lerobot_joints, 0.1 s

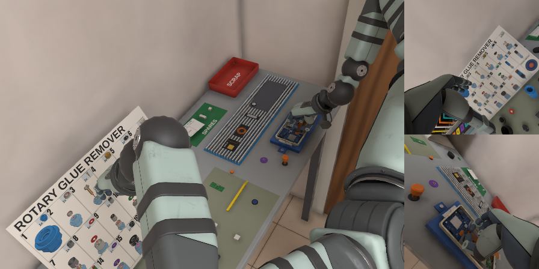R joints 120 57 -3 134 -15 48 -67, 355 -293 34, 2 1 -100, 100 -2 2, 0, tips 13 30 91, 15 49 92, 5 38 53, -8 35 48. L joints 147 62 57 121 72 0 -34, 468 292 325, 0 0 -100, -100 0 0, 81, tips 13 10 103, 18 -89 104, 3 -89 105, -11 -90 102. Torso joints 820. Base. Camera 90 513 879, 45 -54 -71, -83 -54 -11
{"right_j1.pos": 119.6, "right_j2.pos": 57.4, "right_j3.pos": -3.2, "right_j4.pos": 134.5, "right_j5.pos": -15.4, "right_j6.pos": 48.3, "right_j7.pos": -67.4, "right_grip.pos": 0, "right_thumb_x.pos": 13.3, "right_thumb_y.pos": 30.4, "right_thumb_z.pos": 90.5, "right_index_x.pos": 15.1, "right_index_y.pos": 48.7, "right_index_z.pos": 92.3, "right_middle_x.pos": 5.4, "right_middle_y.pos": 37.7, "right_middle_z.pos": 52.5, "right_ring_x.pos": -8.2, "right_ring_y.pos": 35.1, "right_ring_z.pos": 47.5, "left_j1.pos": 147.3, "left_j2.pos": 62.1, "left_j3.pos": 56.5, "left_j4.pos": 120.6, "left_j5.pos": 72.1, "left_j6.pos": -0.4, "left_j7.pos": -34.3, "left_grip.pos": 100, "left_thumb_x.pos": 12.6, "left_thumb_y.pos": 10.3, "left_thumb_z.pos": 103.3, "left_index_x.pos": 17.7, "left_index_y.pos": -89.0, "left_index_z.pos": 104.3, "left_middle_x.pos": 3.4, "left_middle_y.pos": -89.5, "left_middle_z.pos": 105.3, "left_ring_x.pos": -10.6, "left_ring_y.pos": -90.1, "left_ring_z.pos": 102.1, "t1.pos": 820.0, "forward.pos": 0.0, "left.pos": 0.0, "turn_left.pos": 0.0}

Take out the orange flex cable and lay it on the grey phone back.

{"right_j1.pos": 122.3, "right_j2.pos": 57.1, "right_j3.pos": -4.7, "right_j4.pos": 135.4, "right_j5.pos": -14.1, "right_j6.pos": 48.0, "right_j7.pos": -66.4, "right_grip.pos": 0, "right_thumb_x.pos": 16.3, "right_thumb_y.pos": 38.9, "right_thumb_z.pos": 85.5, "right_index_x.pos": 17.6, "right_index_y.pos": 38.7, "right_index_z.pos": 86.3, "right_middle_x.pos": 5.5, "right_middle_y.pos": 37.7, "right_middle_z.pos": 52.4, "right_ring_x.pos": -8.2, "right_ring_y.pos": 36.1, "right_ring_z.pos": 46.6, "left_j1.pos": 147.3, "left_j2.pos": 62.1, "left_j3.pos": 56.5, "left_j4.pos": 120.6, "left_j5.pos": 72.1, "left_j6.pos": -0.3, "left_j7.pos": -34.2, "left_grip.pos": 100, "left_thumb_x.pos": 12.6, "left_thumb_y.pos": 10.3, "left_thumb_z.pos": 103.3, "left_index_x.pos": 17.8, "left_index_y.pos": -89.0, "left_index_z.pos": 104.3, "left_middle_x.pos": 3.4, "left_middle_y.pos": -89.5, "left_middle_z.pos": 105.3, "left_ring_x.pos": -10.6, "left_ring_y.pos": -90.1, "left_ring_z.pos": 102.1, "t1.pos": 819.9, "forward.pos": 0.0, "left.pos": 0.1, "turn_left.pos": 0.0}
